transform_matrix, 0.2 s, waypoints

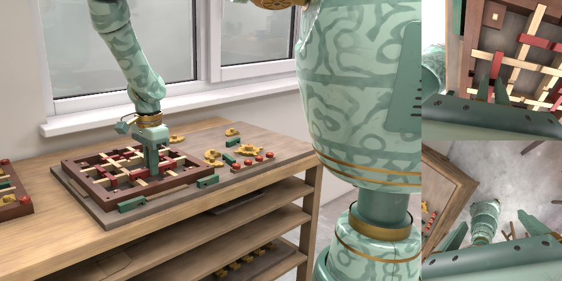R 346 -166 304, 0 0 -100, 0 -100 0, 110. L 162 523 60, 0 0 -100, 77 64 0, 13. Base. Camera -698 349 438, 94 2 -33, 2 -100 -1
right matrix: 1.000 -0.001 -0.001 0.346 -0.001 -1.000 -0.003 -0.166 -0.001 0.003 -1.000 0.304; gripper: 0.110
left matrix: -0.641 0.768 -0.002 0.162 0.768 0.641 -0.001 0.523 0.000 -0.002 -1.000 0.060; gripper: 0.013
base: 0.000 0.000 0.000

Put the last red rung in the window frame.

right matrix: 1.000 -0.001 -0.001 0.346 -0.001 -1.000 0.000 -0.166 -0.001 0.000 -1.000 0.304
left matrix: -0.647 0.763 0.000 0.162 0.763 0.647 -0.010 0.523 -0.007 -0.006 -1.000 0.045; gripper: 0.000
